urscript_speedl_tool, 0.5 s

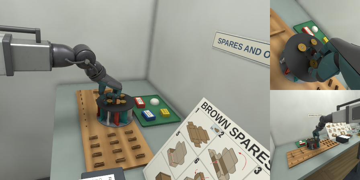R -72 375 657, -2 100 0, 84 1 54, 4, tips 14 30 122, 16 65 123, 6 33 81, -9 30 74, -17 31 64. Base. Camera 1335, 4 43 90, 100 -9 0

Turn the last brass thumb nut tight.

speedl(in_tool([-0.001, -0.001, 0.000, 0.00, 0.01, 2.04]), a=5)
rq_move(255)
set_thumb([0.000, 0.000, 0.000])
set_index([0.000, 0.000, 0.000])
set_middle([-0.001, -0.002, -0.012])
set_ring([0.001, -0.003, -0.010])
set_little([0.002, -0.001, -0.008])
set_base([0.000, 0.000, 0.000])
